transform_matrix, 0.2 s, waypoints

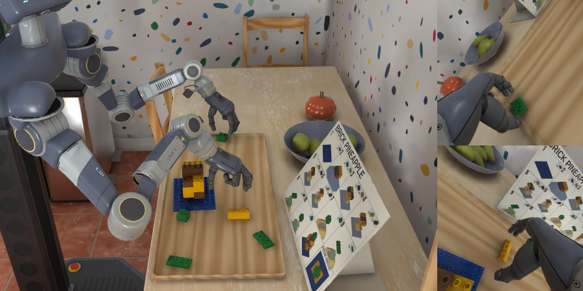R 531 -79 837, -1 0 -100, 100 0 -1, 84, tips 15 -3 124, 24 96 125, 6 96 125, -10 41 63, -22 39 59. L 518 321 791, 0 0 -100, -91 42 0, 51, tips 15 -14 124, 24 -79 125, 6 -79 125, -10 -40 66, -21 -39 60. Base. Camera 512 -1270 1734, 0 84 -54, 100 -1 -2
right matrix: -0.004 1.000 -0.011 0.531 1.000 0.004 0.000 -0.079 0.000 -0.011 -1.000 0.837; gripper: 0.084; thumb: 0.015 -0.003 0.124; index: 0.024 0.096 0.125; middle: 0.006 0.096 0.125; ring: -0.010 0.041 0.063; little: -0.022 0.039 0.059
left matrix: -0.419 -0.908 0.001 0.518 -0.908 0.419 0.002 0.321 -0.002 0.000 -1.000 0.791; gripper: 0.051; thumb: 0.015 -0.014 0.124; index: 0.024 -0.079 0.125; middle: 0.006 -0.079 0.125; ring: -0.010 -0.040 0.066; little: -0.021 -0.039 0.060
base: 0.000 0.000 0.000

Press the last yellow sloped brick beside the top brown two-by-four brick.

right matrix: 0.002 1.000 -0.005 0.553 1.000 -0.002 0.001 -0.101 0.001 -0.005 -1.000 0.806; thumb: 0.016 -0.003 0.124; ring: -0.010 0.041 0.064; little: -0.021 0.039 0.059
left matrix: -0.419 -0.908 0.001 0.517 -0.908 0.419 0.002 0.321 -0.002 0.000 -1.000 0.790; gripper: 0.050; thumb: 0.015 -0.013 0.124; index: 0.024 -0.080 0.125; ring: -0.010 -0.040 0.067
